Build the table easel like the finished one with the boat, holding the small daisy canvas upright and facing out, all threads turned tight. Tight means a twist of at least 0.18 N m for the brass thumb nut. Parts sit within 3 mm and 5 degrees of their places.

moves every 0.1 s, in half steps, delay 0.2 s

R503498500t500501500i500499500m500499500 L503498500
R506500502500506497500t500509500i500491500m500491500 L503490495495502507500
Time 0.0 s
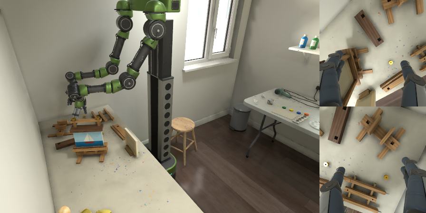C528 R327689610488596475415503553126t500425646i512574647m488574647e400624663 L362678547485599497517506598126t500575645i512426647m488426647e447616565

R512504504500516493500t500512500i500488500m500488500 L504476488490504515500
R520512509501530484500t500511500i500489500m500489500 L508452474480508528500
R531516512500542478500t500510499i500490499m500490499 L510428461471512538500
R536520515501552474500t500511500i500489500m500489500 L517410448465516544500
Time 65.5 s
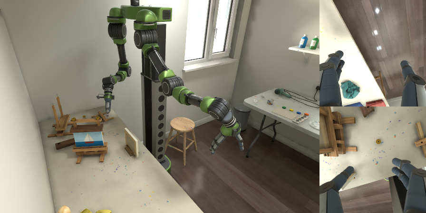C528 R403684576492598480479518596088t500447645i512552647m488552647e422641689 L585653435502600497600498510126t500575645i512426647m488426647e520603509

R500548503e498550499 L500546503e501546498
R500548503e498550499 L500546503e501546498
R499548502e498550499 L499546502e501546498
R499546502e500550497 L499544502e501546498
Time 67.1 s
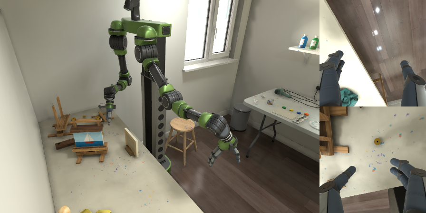C528 R403704576488597480471516594074t500455645i512545647m488546647e421662688 L585674435502600497600498510126t500575645i512426647m488426647e520624509

R505486496504444537500t500512500i500488500m500488500
R505488496502442538500t500510500i500488500m500488500
R505488496501442537500t500505499i500496499m500496499
R504488498501442537500t500502500i500498500m500497500
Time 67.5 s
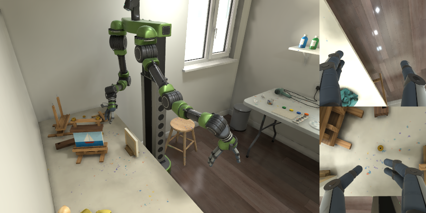C528 R404702575474594476441504580046t500469645i512532647m488532647e420662687 L585674435502600497600498510126t500575645i512426647m488426647e520624509

R504488498502442536500t500504499i500497499m500496499
R505488496501442537500t500512497i500490498m500490498
R503488495501442537500t500501500i500499500m500499500
R503490495499442536500t500507498i500494499m500494499
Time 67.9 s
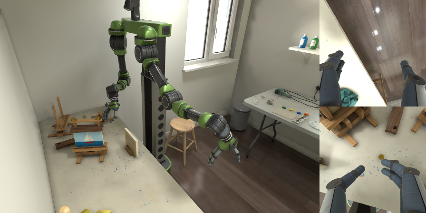C528 R404700574465588467419489558037t500473645i512528646m488527646e419662688 L585674435502600497600498510126t500575645i512426647m488426647e520624509

R503490495500442534500t500494502i500503501m500503501
R503490495500442534500i500502501m500502501
R503490495499440536500
R505492493499440536500t500498501
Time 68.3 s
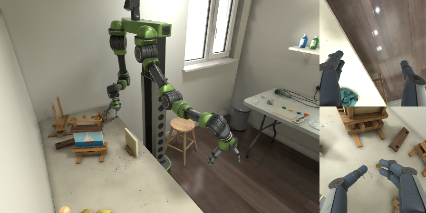C528 R405698572460578452408467522028t500478644i512523646m488522646e419662688 L585674435502600497600498510126t500575645i512426647m488426647e520624509

R505492493498440535500
R503492492499440533500
R503492492499440533500
R504492491500440534500
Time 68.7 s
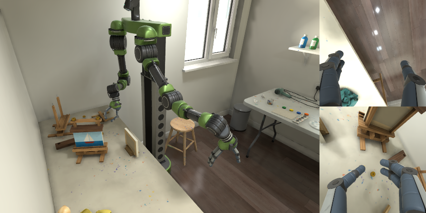C528 R406696571463570439414449493034t500474646i512525646m488524647e419662689 L585674435502600497600498510126t500575645i512426647m488426647e520624509

R504492491500442534500
R502492490500440534500
R504492488500440534500
R505492486501440533500
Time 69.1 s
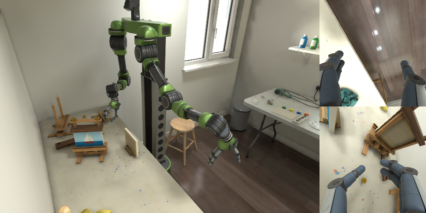C528 R407695568476563426438431462034t500474646i512525646m488525647e420662688 L585674435502600497600498510126t500575645i512426647m488426647e520624509

R505492486501440533500
R505494486504440532500
R506494485504440532500
R507494483506440533500
